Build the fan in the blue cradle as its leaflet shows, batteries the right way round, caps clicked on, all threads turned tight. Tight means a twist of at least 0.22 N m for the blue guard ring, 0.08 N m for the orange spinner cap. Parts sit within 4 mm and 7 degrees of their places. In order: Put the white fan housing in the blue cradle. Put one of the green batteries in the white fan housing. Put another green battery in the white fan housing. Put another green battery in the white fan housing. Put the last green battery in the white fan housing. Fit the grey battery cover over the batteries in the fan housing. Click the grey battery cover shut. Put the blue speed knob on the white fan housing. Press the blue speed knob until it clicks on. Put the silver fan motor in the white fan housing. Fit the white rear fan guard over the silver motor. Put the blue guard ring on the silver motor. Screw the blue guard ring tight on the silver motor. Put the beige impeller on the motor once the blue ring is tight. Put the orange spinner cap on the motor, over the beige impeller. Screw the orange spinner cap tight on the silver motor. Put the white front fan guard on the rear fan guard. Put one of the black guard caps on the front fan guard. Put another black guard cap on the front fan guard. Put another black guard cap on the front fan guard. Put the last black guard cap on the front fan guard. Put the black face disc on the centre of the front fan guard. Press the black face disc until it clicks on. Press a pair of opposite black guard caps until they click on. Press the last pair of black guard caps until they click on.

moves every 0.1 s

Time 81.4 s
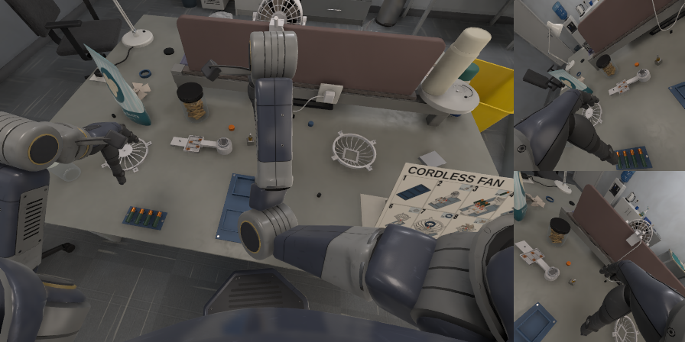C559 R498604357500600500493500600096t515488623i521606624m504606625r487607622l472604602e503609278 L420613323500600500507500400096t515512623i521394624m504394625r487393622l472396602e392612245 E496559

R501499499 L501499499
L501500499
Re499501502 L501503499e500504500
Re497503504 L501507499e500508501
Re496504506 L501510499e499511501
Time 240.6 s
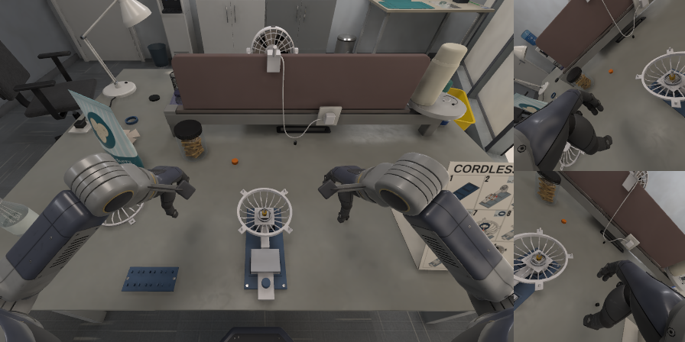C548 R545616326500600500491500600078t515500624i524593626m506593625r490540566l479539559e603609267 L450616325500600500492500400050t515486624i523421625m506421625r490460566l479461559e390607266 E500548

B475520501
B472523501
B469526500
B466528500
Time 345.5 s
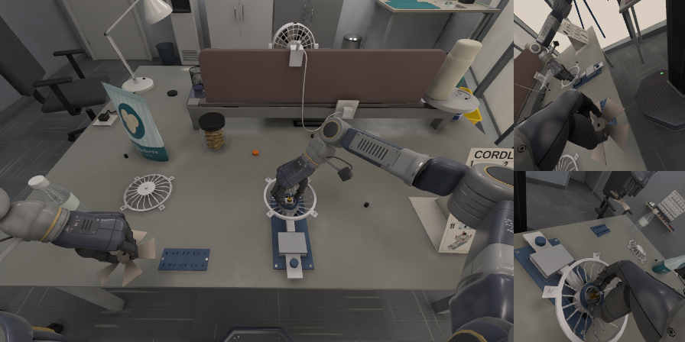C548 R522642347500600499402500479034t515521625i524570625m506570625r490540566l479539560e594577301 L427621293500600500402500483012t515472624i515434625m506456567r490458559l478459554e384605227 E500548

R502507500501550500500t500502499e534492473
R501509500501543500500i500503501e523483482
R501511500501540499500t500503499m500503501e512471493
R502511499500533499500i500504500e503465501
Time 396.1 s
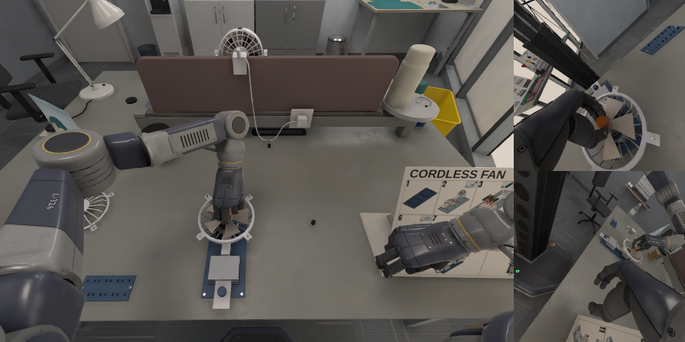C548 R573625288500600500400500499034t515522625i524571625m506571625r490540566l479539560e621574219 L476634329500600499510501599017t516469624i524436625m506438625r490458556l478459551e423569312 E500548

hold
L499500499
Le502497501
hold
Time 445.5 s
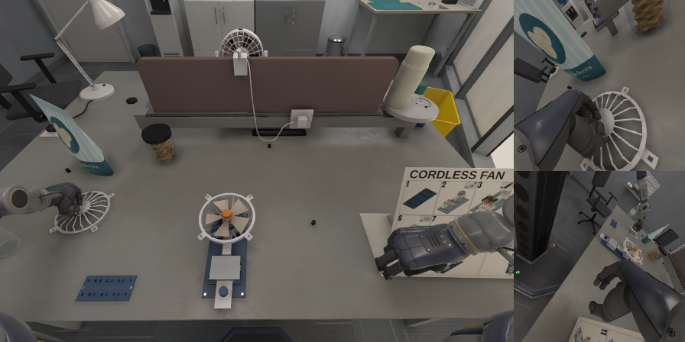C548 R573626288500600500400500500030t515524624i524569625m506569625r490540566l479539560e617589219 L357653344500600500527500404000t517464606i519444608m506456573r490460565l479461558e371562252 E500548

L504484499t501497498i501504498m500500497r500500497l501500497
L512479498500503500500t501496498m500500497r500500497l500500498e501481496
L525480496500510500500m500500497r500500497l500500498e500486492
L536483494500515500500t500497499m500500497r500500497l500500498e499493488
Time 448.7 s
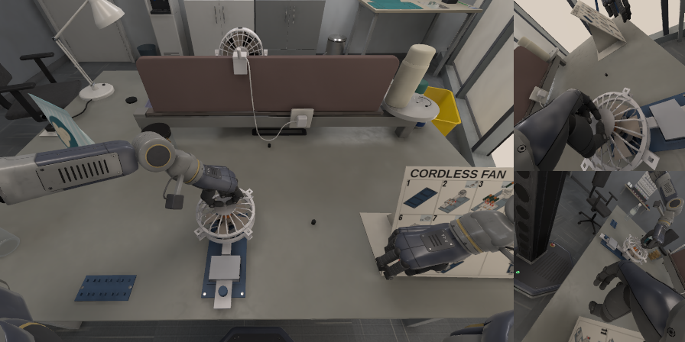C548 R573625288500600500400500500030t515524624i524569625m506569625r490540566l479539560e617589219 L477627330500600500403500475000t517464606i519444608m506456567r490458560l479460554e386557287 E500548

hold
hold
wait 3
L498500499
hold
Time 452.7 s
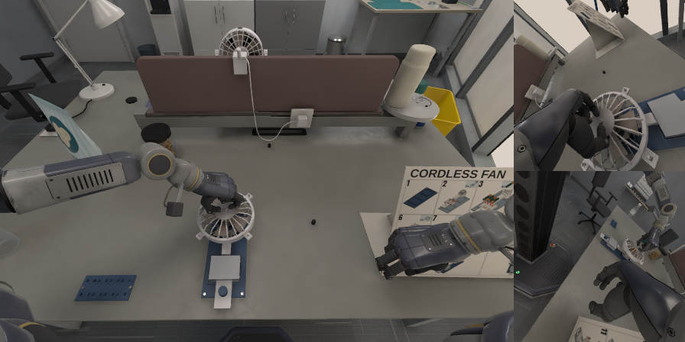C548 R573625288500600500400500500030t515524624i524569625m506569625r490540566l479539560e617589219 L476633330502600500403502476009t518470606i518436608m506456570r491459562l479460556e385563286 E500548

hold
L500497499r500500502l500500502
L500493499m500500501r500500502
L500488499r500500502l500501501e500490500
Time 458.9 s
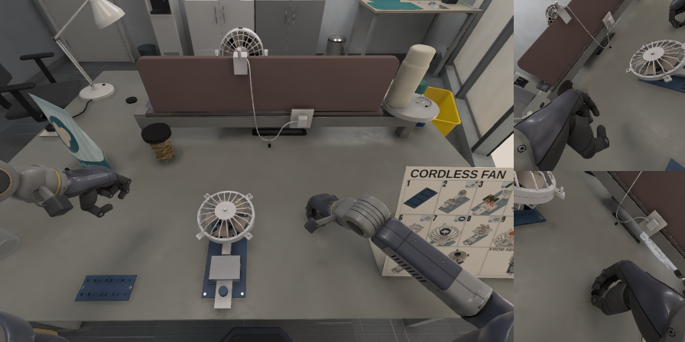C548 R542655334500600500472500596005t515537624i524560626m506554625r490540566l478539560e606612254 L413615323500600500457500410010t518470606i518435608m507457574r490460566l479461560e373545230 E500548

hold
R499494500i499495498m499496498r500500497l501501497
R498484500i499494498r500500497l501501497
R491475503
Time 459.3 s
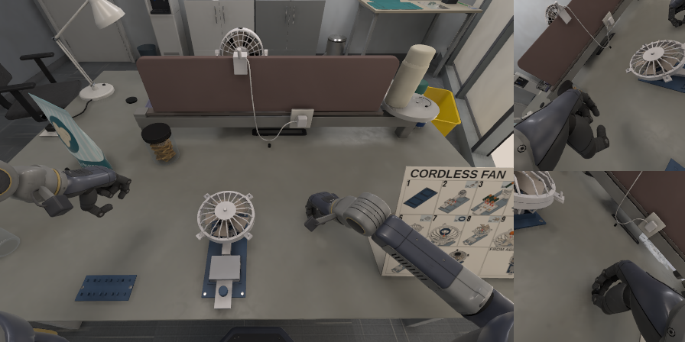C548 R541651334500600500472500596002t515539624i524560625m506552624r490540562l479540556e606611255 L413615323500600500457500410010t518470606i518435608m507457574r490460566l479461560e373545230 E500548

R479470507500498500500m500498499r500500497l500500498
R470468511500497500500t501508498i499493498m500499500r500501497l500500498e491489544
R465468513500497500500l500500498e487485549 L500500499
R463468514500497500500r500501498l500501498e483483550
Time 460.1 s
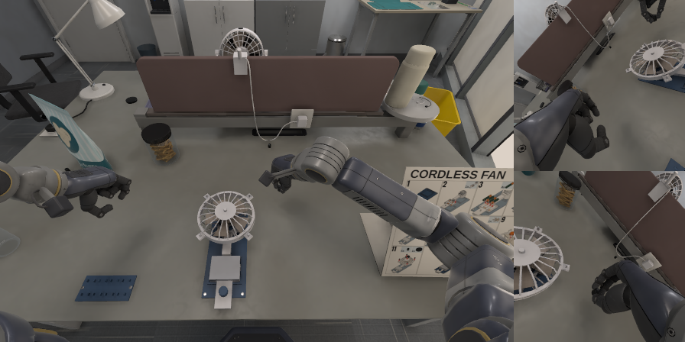C548 R513624345500600500464500593001t514540624i524560625m506552624r490541557l478541552e592599292 L413616323500600500457500410010t518470606i518435608m507457574r490460566l479461560e373546229 E500548

R462468514500496500500e470473536
R464471513500496500500t503510497i498491497r500501499e469476530
R466476512501496500500e470479524
R474490509
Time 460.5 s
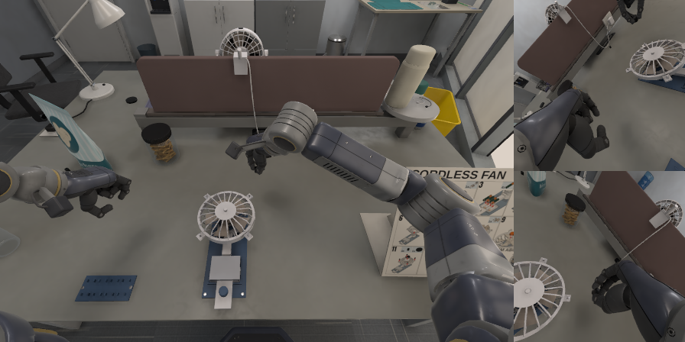C548 R496612351501600500458501591001t514540624i524560625m506552624r490542556l478542551e578588306 L413616323500600500457500410010t518470606i518435608m507457574r490460566l479461560e373545229 E500548

R487509504r500501500
R497519501500500501500
R501518500
R502511499
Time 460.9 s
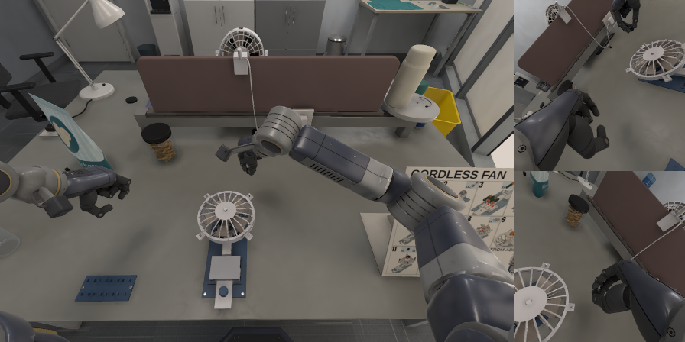C548 R493617352500600500458501591001t514540624i524560625m506552624r490543556l478542551e576590306 L413616323500600500457500410010t518470606i518435608m507457574r490460566l479461560e373545229 E500548

hold
R501500499
hold
R501500499
Le499505501
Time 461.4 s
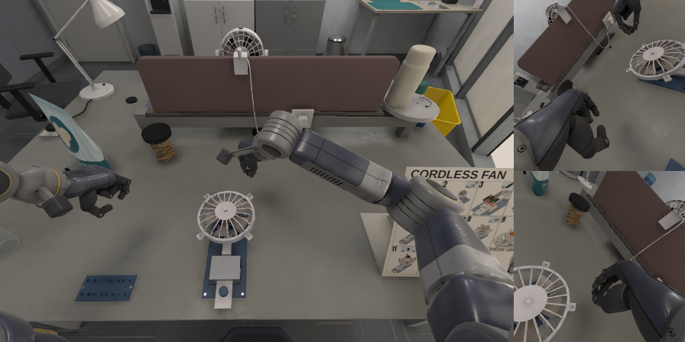C548 R493619352500600500458500591001t514540624i524560625m506552624r490543556l478542551e576591306 L413616323500600500457500410010t518470606i518435608m507457574r490460566l479461560e373545229 E500548

Le497514499
Le496521498
Le497518499
hold
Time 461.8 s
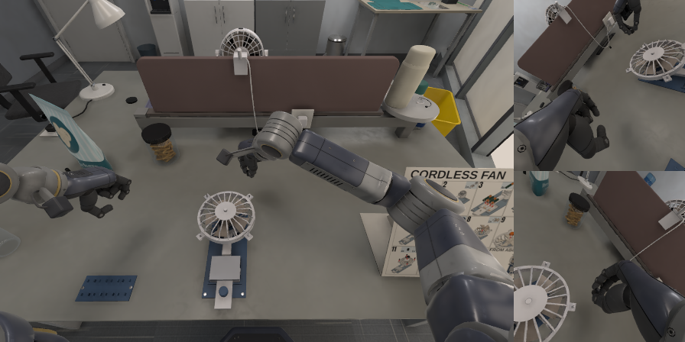C548 R493619352500600500458500591001t514540624i524560625m506552624r490543556l478542551e576591305 L413616323500600500457500410010t518470606i518435608m507457574r490460566l479461560e372553228 E500548

hold
hold
B495500501
Rt504510497i498490497m501500500 B485500502
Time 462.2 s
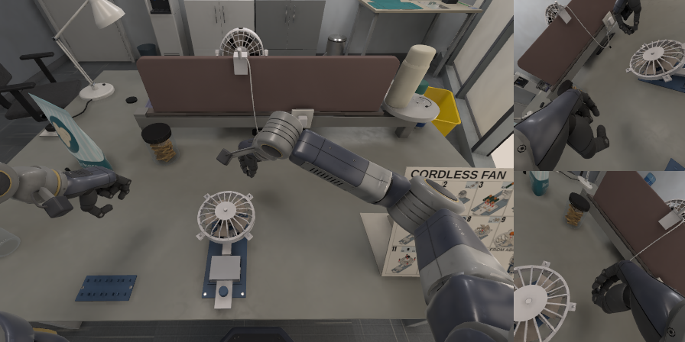C548 R493619352500600500458501591001t514540624i524560625m506552624r490543556l478542551e576591305 L413616322500600500457500410010t518470606i518435608m507457574r490460566l479461560e372553227 E500548

B478500503
B481499502
hold
hold
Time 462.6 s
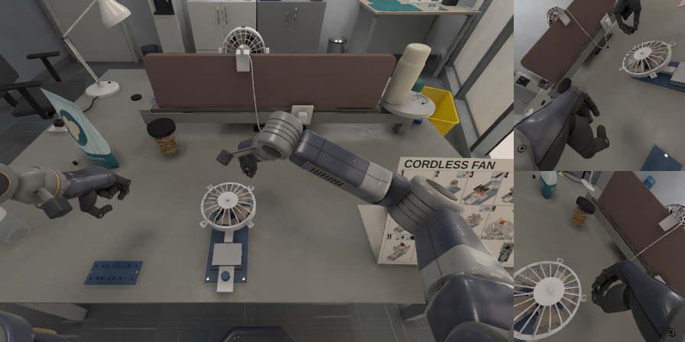C548 R493618353500600501458499591001t515540624i524560626m506552625r490543556l478542551e576592308 L413615323500600501457501410010t518470606i518435608m507457574r490460566l479461560e372553231 E500548

hold
hold
hold
hold
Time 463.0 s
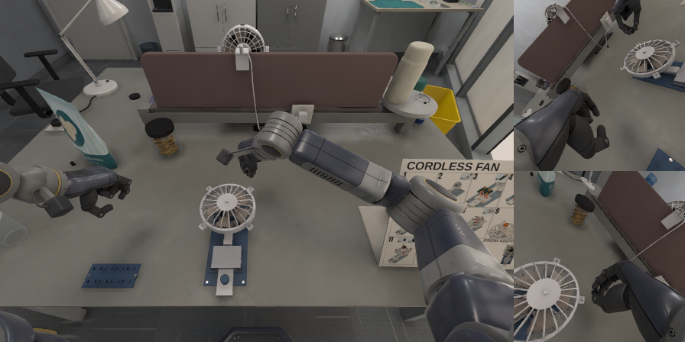C548 R493619352500600499458501591001t515540624i524560626m507552625r490543556l478542551e576591305 L413616322500600500457500410010t518470606i518435608m507457574r490460566l479461560e372553227 E500548

hold
hold
hold
hold
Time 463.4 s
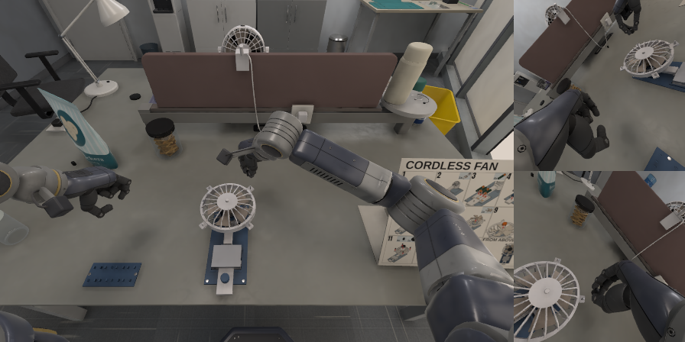C548 R493619352500600500458500591001t515540624i524560626m507552625r490543556l478542551e576591305 L413616323500600500457500410010t518470606i518435608m507457574r490460566l479461560e372553228 E500548

R502510498
R504521498
R504524499
R502519500
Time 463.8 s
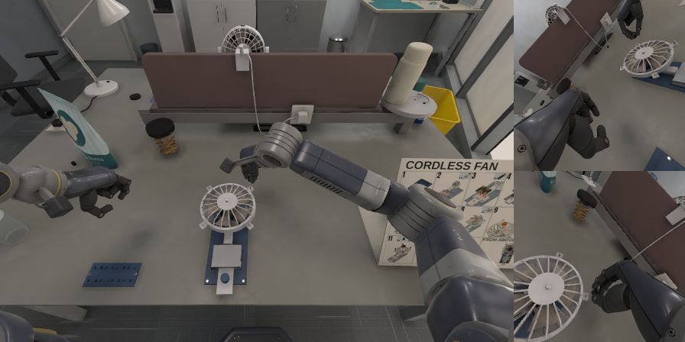C548 R494625352500600500458500591001t515540624i524560626m507552625r490543556l478542551e577596303 L413616323500600500457500410010t518470606i518435608m507457574r490460566l479461560e372553228 E500548

R501513500
R500508499
hold
hold
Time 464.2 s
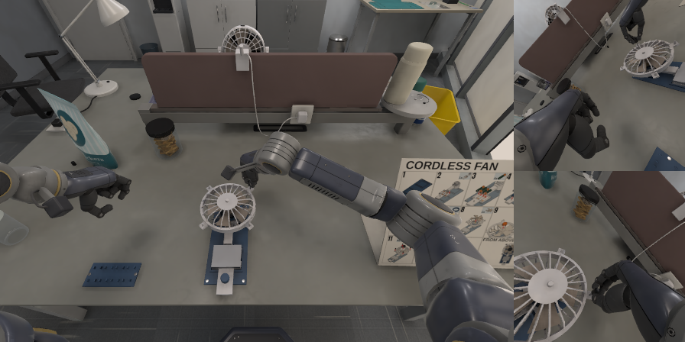C548 R493631352500600500458500591001t515540624i524560626m507552625r490543556l478542551e577598302 L413616323500600500457500410010t518470606i518435608m507457574r490460566l479461560e372553228 E500548

hold
hold
R501500499
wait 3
R501501499
R501503498
R502504498
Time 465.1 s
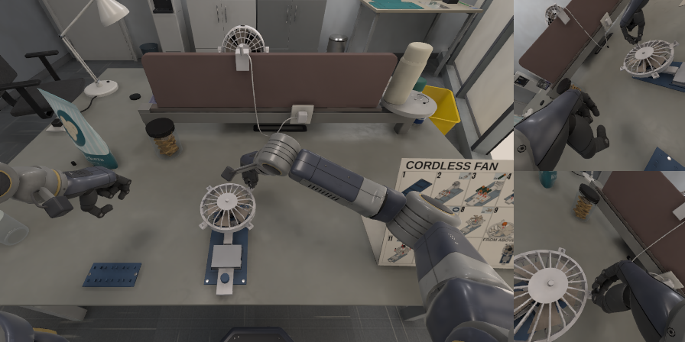C548 R494632352500600500458500591001t515540624i524560626m507552625r490543556l478542551e577599301 L413616323500600500457500410010t518470606i518435608m507457574r490460566l479461560e372553228 E500548

R501503499501500501500
R501502499
R501502499
R501502499
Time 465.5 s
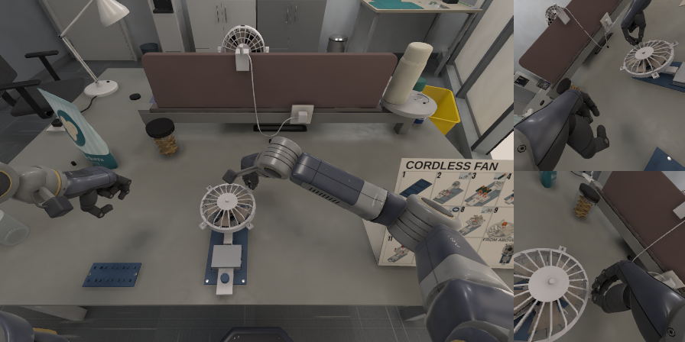C548 R494633352499600500458499591001t515540624i524560626m507552625r490543556l478542551e577600300 L413616323500600500457500410010t518470606i518435608m507457574r490460566l479461560e372553228 E500548

R500502499
Re500497502
hold
hold
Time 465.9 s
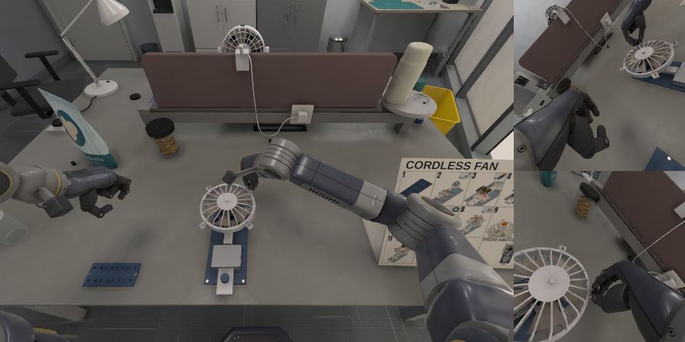C548 R493634352500600500458499591001t515540624i524560626m507552625r490543556l478542551e578599301 L413616323500600500457500410010t518470606i518435608m507457574r490460566l479461560e372553228 E500548

R501501499t502508497i498492497
R501502499t501503499i499497499
Rt500499500i500501500m500501500
R501499499t500498500i500502500m500503500
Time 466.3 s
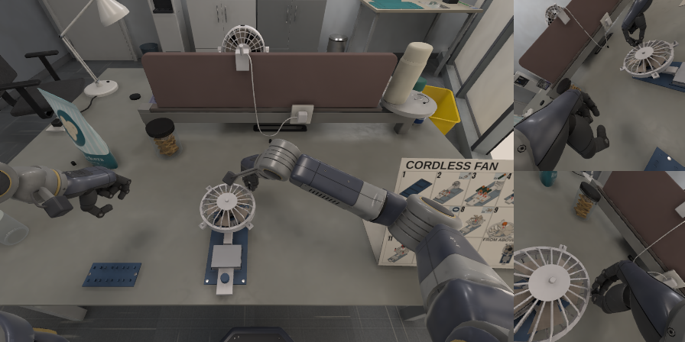C548 R494634352500600500458499591003t515539624i524561626m506552625r490543556l478542551e578599301 L413616323500600500457500410010t518470606i518435608m507457574r490460566l479461560e372553228 E500548

R501494499t500497500i500503500m500504500
R501488499t500496500i500504500m500505500
R500481499t500490500i500508500m500512501r500498503l501498502
R500477499i500504500r500497504l501498505
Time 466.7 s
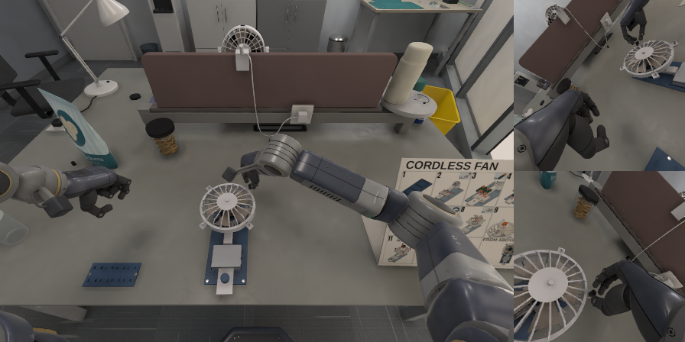C548 R494630352499600501458499591013t515534624i524566626m506559625r490543556l478541551e578598302 L413616323500600500457500410010t518470606i518435608m507457574r490460566l479461560e372553228 E500548

R501484499i499501500r500498507l500499504
Rl500499503
Rr500499503l500500502
Rr500500502
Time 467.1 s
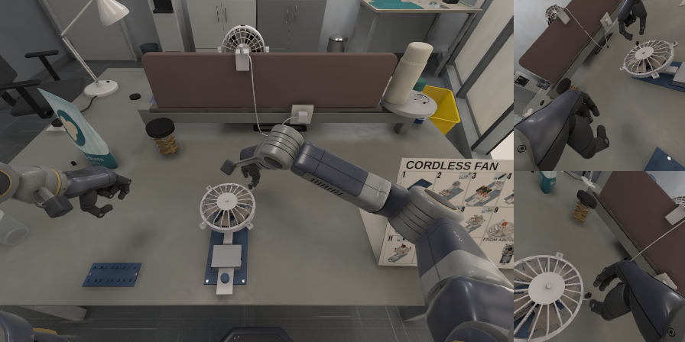C548 R494626352499600501458499591024t515528624i524567626m506566625r490540563l478539556e577596303 L413616323500600500457500410010t518470606i518435608m507457574r490460566l479461560e372553228 E500548

Rr500500502l500500502
Rr500500502
Rr500500502l500500502 B501503500
B505511500
Rl501500501 B509523500
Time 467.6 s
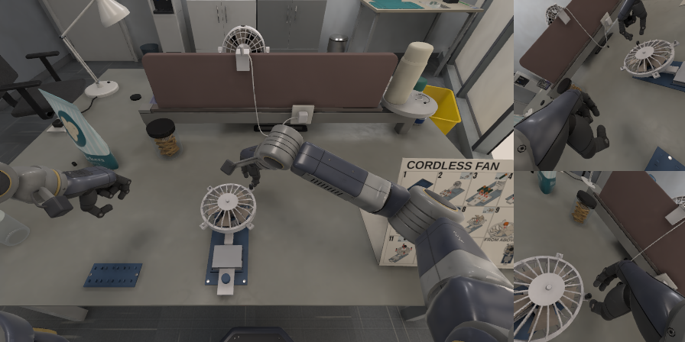C548 R493626352499600501458499591024t515527624i523567626m506566625r490540566l478539559e575596304 L413615323500600500457500410010t518470606i518435608m507457574r490460566l479461560e370553229 E500548

B514535500
B518545500
B521552500
B523556500
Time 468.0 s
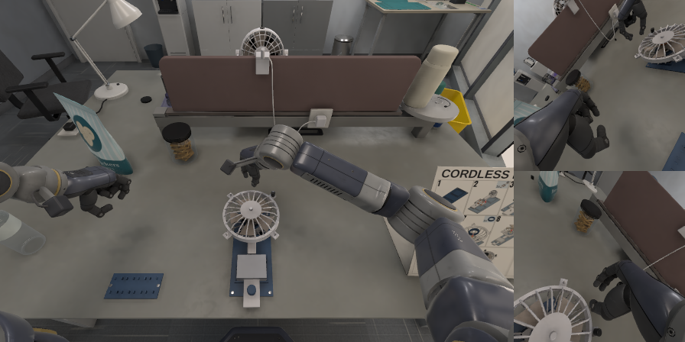C548 R493626352499600500458499591024t515527624i523567626m506566625r490540566l479539559e577596303 L413616323500600500457500410010t518470606i518435608m507457574r490460566l479461560e372553229 E500548

B524558499
B523557499
B521552500
R501499498500500500500 B519545500
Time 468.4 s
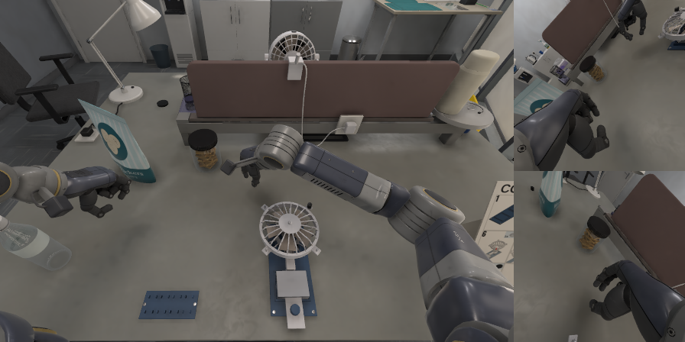C548 R494626352500600500458500591024t515527624i523567626m506566625r490540566l479539559e578596302 L414616322500600500457500410010t518470606i518435608m507457574r490460566l479461560e373553228 E500548

B515537500
B510526500
B505514500
hold
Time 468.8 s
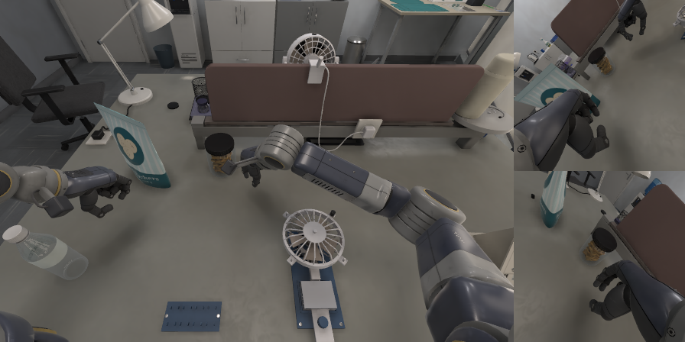C548 R495626352500600500458500591024t515527624i523567626m506566625r490540566l479539559e579596302 L414616322500600500457500410010t518470606i518435608m507457574r490460566l479461560e374552228 E500548

hold
hold
hold
hold
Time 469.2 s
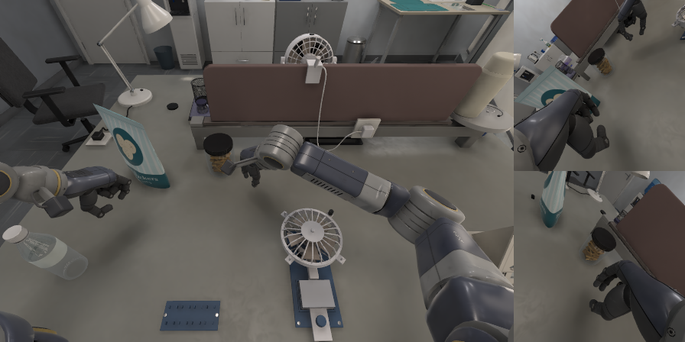C548 R493626352499600500458500591024t515527624i523567626m506566625r490540566l479539559e577596303 L413615323500600500457500410010t518470606i518435608m507457574r490460566l479461560e372553228 E500548

hold
hold
hold
hold
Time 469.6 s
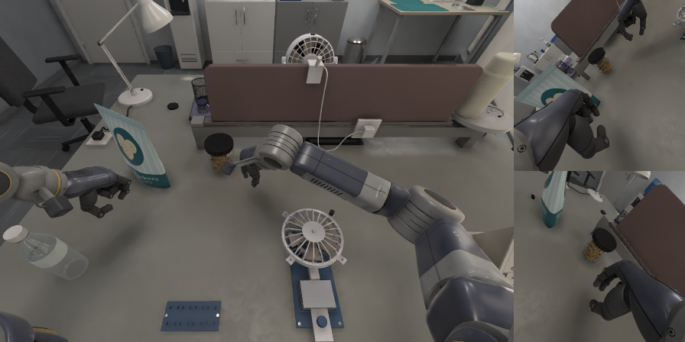C548 R493626352500600500458500591024t515527624i523567626m506566625r490540566l479539559e577596303 L413616323500600500457500410010t518470606i518435608m507457574r490460566l479461560e372553228 E500548

Rt500496501i500505501m499497498
Rt500484502i498518502m499484486
Rt500470501i495530500m499477467
Rt500466498i495532497m500483461
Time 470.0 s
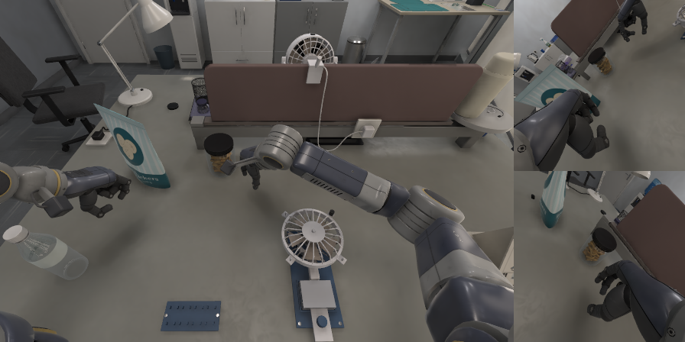C548 R493626352500600500458500591033t515519626i523578628m506556617r490540566l479539559e577596303 L413616323500600500457500410010t518470606i518435608m507457574r490460566l479461560e372553228 E500548

Rt500475497i494522496m501494465
Rt500487497
Ri497503499m501500491
Rm500499497
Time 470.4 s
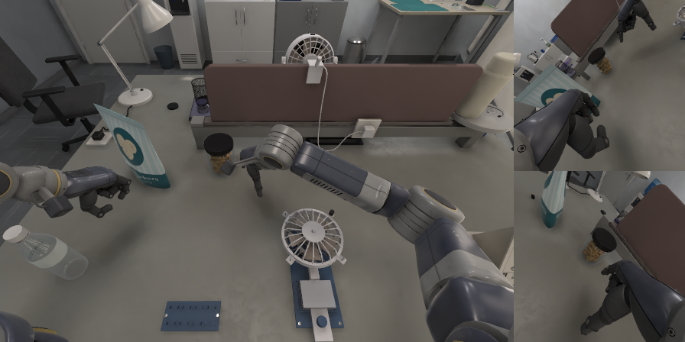C548 R493626352500600500458500591072t515488623i516606624m506544576r490540566l479539559e577596303 L413616323500600500457500410010t518470606i518435608m507457574r490460566l479461560e372553228 E500548

R504500500500502501500t500508501i499496501
R520501507503513504500t500511502i500489502
R537502514505525508500t500513501i500488501
R545503517506530510500t500512500i500491500
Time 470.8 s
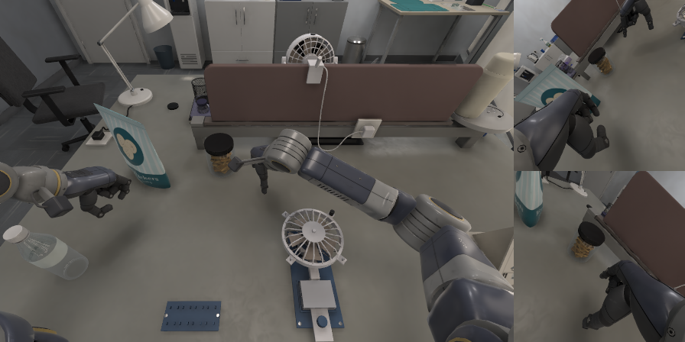C548 R501626356494600504476494597056t515498625i515594627m506543574r490540566l479539559e581600298 L413616323500600500457500410010t518470606i518435608m507457574r490460566l479461560e372553228 E500548

R546504518506531511500t500510499e515519477
R545504517506531510500t500511500i500493499e511517479
R544504517506531510500t500513500i500490500e506517481
R544504517506531510500t500512500i500490499e503516483
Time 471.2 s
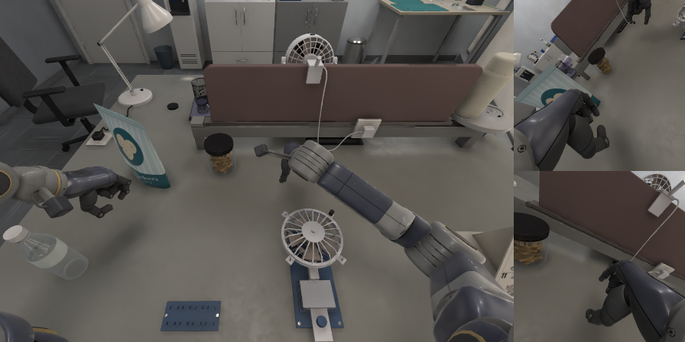C548 R520628364483597519524486596037t515512625i515585626m506543574r490540566l479539559e586608289 L413616323500600500457500410010t518470606i518435608m507457574r490460566l479461560e372553228 E500548

R545504517506530510500t500510500i500489500e500514486
R544503517506530510500t500508500i500488500e497512489
R544504517506531509500t500507500i500489500e494510493
R543504517506531509500t500502499i500496499m500500499r500500499e493507498
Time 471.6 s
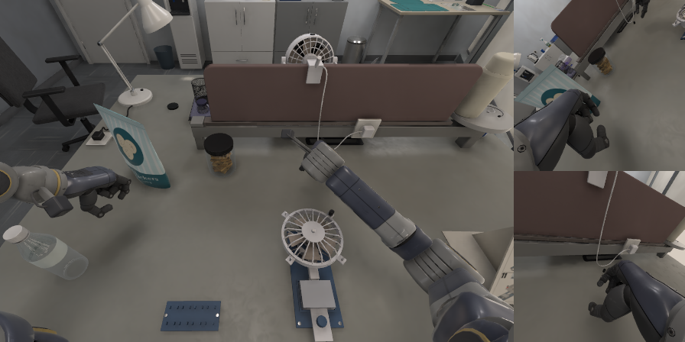C548 R540630373481592536567485573019t515523625i515571626m506543574r490540566l479539559e585614284 L413616323500600500457500410010t518470606i518435608m507457574r490460566l479461560e372553228 E500548

R543504517506531510500t500501500i500497500m500501500r499500500e493504501
R543504517506531510500t500501500i500498500r500500499e492501505
R542504517506531510500t500505499i500493499m500500499r500500499l500500499e491498508
R538505518506529509500t500501500i500499500m500500501r501500500l500500501e490495513
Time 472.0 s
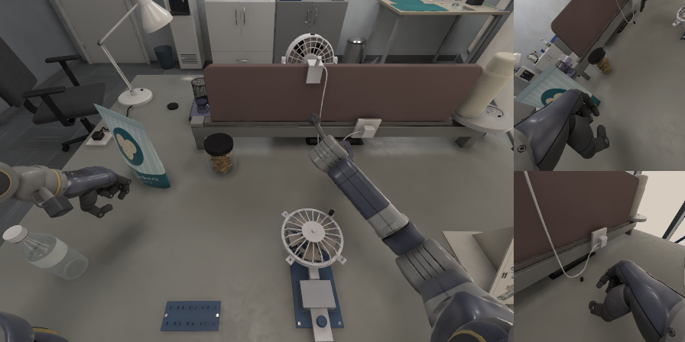C548 R558632381488585551594493533015t515526624i515567625m506544574r490540565l479539559e582615285 L413616323500600500457500410010t518470606i518435608m507457574r490460566l479461560e372553228 E500548

R532508519505526508500t500504499i500495499m500500499l500500499e489493515
R520513520503516505500t500499501i500502501m500500501r500500501l500500501e490493514
R509517521t500502500i500497500e491493512
R503520522501501500500t500499501i500502501e490493512
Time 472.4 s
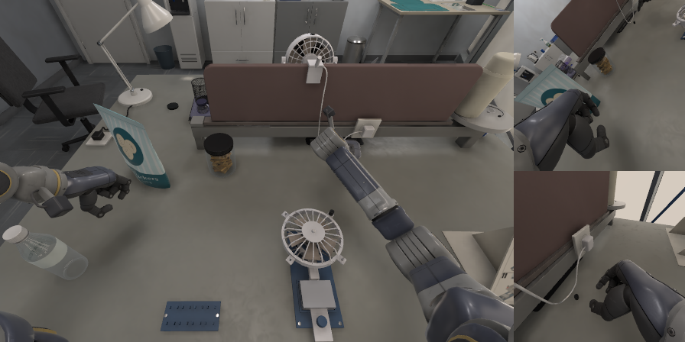C548 R568637391495582557600500509013t515527624i516566625m506543574r490540566l479539559e578612291 L413616323500600500457500410010t518470606i518435608m507457574r490460566l479461560e372553228 E500548

R500521522t500499500
R498519518
R498515514
R499509510
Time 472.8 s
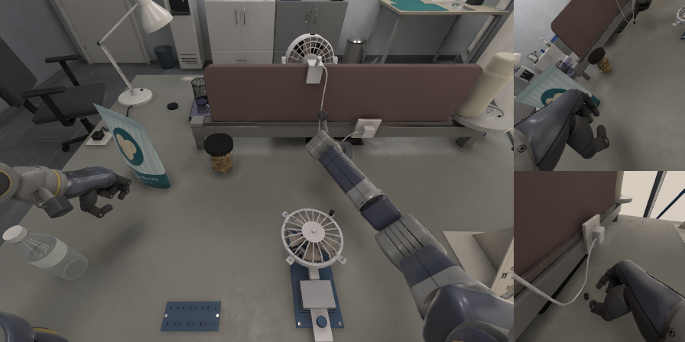C548 R568646400495582557600500508014t515526624i516567626m506544574r490540566l478539560e573609295 L413616322500600500457500410010t518470606i518435608m507457574r490460566l479461560e372553228 E500548

R500506506
hold
R501500500
hold
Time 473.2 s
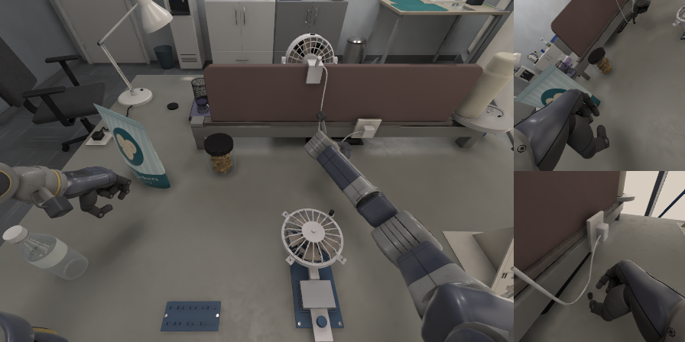C548 R568648401495582557600500508014t515526624i516567626m506544574r490540566l478539560e572608297 L413616322500600500457500410010t518470606i518435608m507457574r490460566l479461560e372553228 E500548

hold
hold
R502506503
R503513506
R502513506
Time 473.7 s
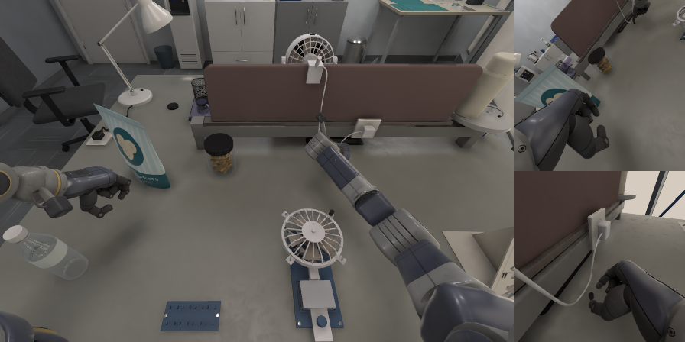C548 R568650403495582557600500509014t515526624i516567626m506544574r490540566l478539560e570608298 L413616323500600500457500410010t518470606i518435608m507457574r490460566l479461560e372553228 E500548

R501510505
R500508504
R500507504
hold
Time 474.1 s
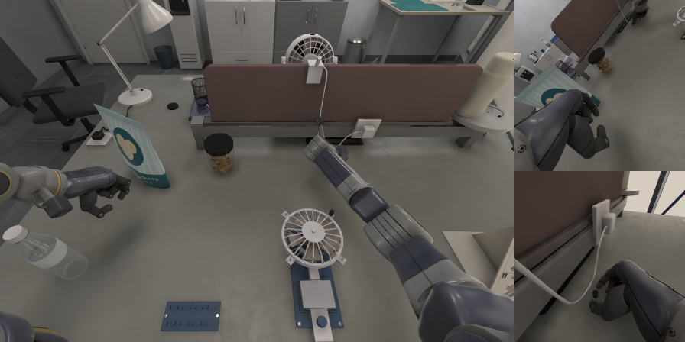C548 R568655406495582557600500508014t515526624i516567626m506544574r490540566l478539560e567607299 L413616322500600500457500410010t518470606i518435608m507457574r490460566l479461560e372553228 E500548

hold
R501500499
hold
Rt500504500i500495499
Ri500494499
Rt500504500i500494500
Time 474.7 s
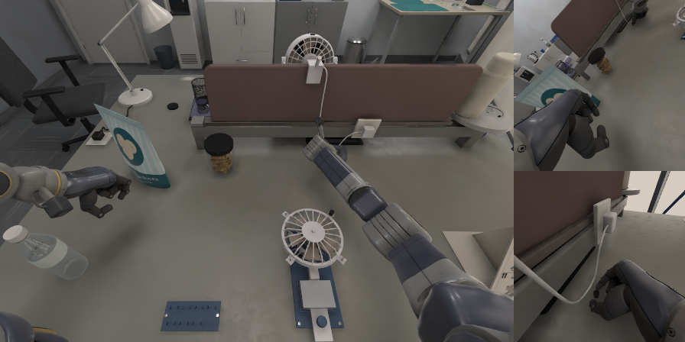C548 R568655406495582557600500508011t516528624i516565625m506544574r490540566l478539560e567606300 L413616323500600500457500410010t518470606i518435608m507457574r490460566l479461560e372553228 E500548

Rt499504500i500496500
Rt499504500i500496500
Rt499504500i500495500
Rt499504500i500496500
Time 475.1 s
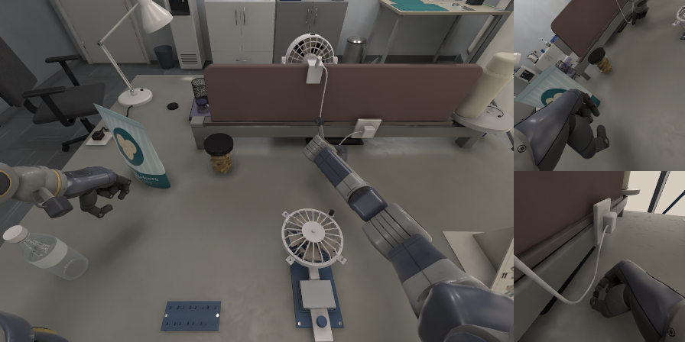C548 R568655406495582557600500508004t516532624i516559625m506544574r490540566l478539560e567606300 L413616323500600500457500410010t518470606i518435608m507457574r490460566l479461560e372553228 E500548

Rt499500500i500498500
Rt500505498i501496498m500500499r500500499l500500499
Rt500507497i501493497m500500497r500500497l501500497
R501499499t500506498i501496498
